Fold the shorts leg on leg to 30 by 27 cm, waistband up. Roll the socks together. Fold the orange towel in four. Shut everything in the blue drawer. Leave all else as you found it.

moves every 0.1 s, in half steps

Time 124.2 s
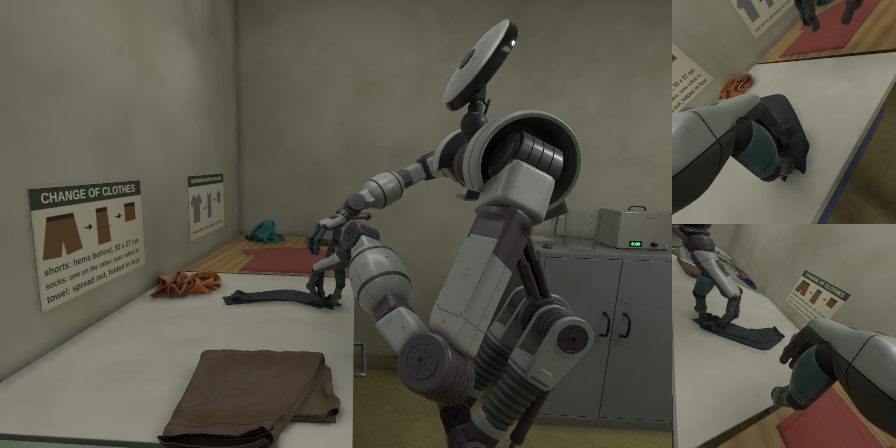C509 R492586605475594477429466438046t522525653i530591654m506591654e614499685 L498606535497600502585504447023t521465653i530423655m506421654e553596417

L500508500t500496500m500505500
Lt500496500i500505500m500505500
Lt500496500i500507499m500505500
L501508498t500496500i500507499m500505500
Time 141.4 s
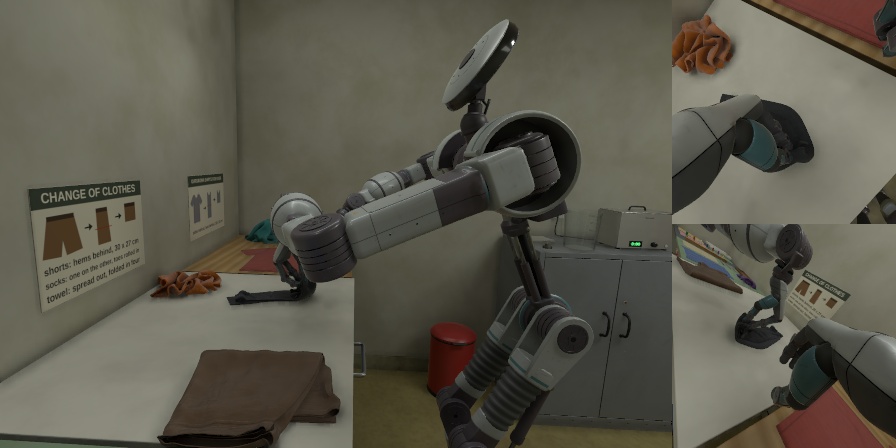C509 R492586605475594477429466438046t522525653i530591654m506591654e614499685 L476597548553582478576443468000t521453654i530435656m506439654e497541440

L470506511487492470500
L469506509490492472500
L473514506491492476500
L475520506491492478500
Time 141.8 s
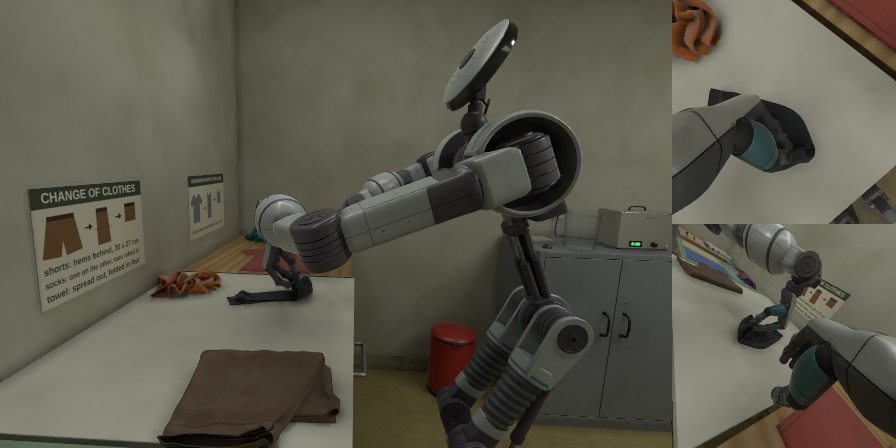C509 R492586605475594477429466438046t522525653i530591654m506591654e614499685 L471597550569568476564426477000t521453653i530435656m506439654e495540451

L476522505492492479500
L480522504492494481500
L486514502497496488500
hold
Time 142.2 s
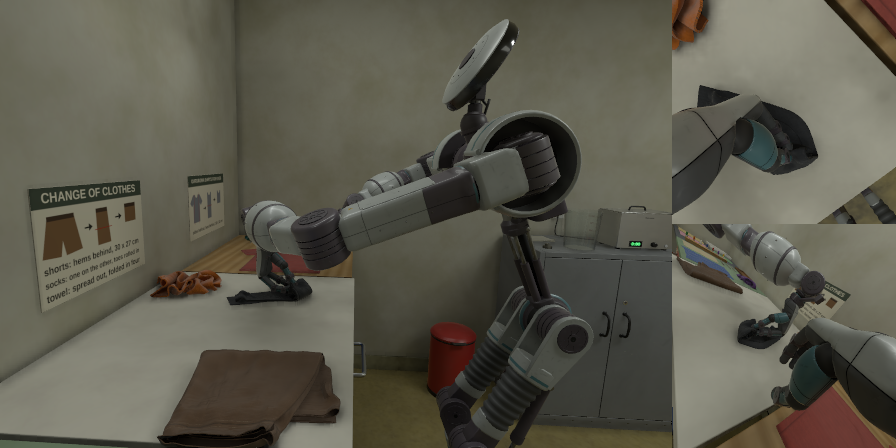C509 R492586605475594477429466438046t522525653i530591654m506591654e614499685 L467601551579557476554418484000t521453653i530435656m506439654e495541460

hold
hold
hold
hold
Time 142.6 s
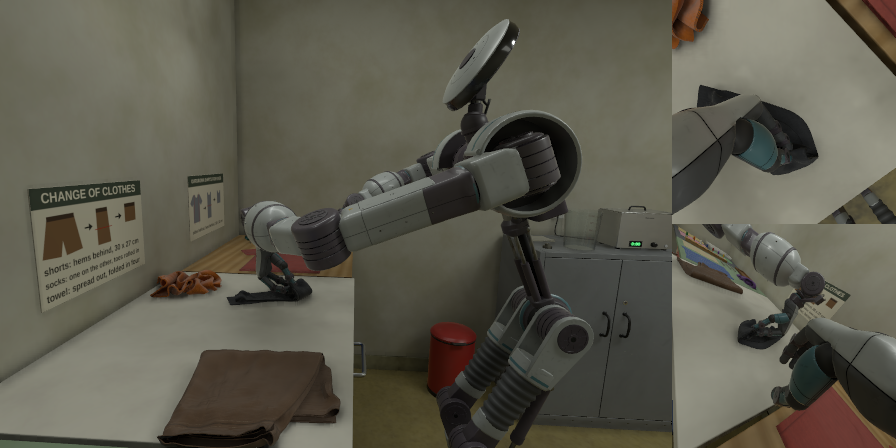C509 R492586605475594477429466438046t522525653i530591654m506591654e614499685 L467601551579557477555418483000t521453653i530435656m506439654e495541460

L496502501500498500500
L494502500500496500500
L492502500498496501500
L492502500499496502500
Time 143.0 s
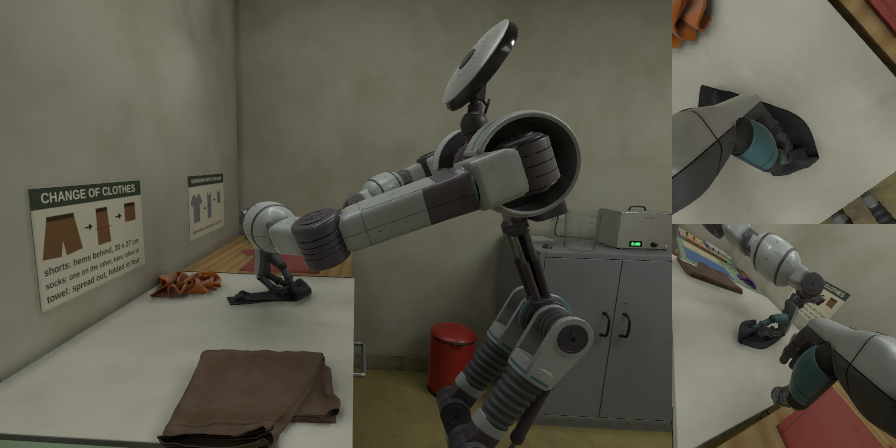C509 R492586605475594477429466438046t522525653i530591654m506591654e614499685 L466601551579557478555418485000t521453653i530435655m506439654e495541460

L492502502501494502500
L492502502
hold
hold
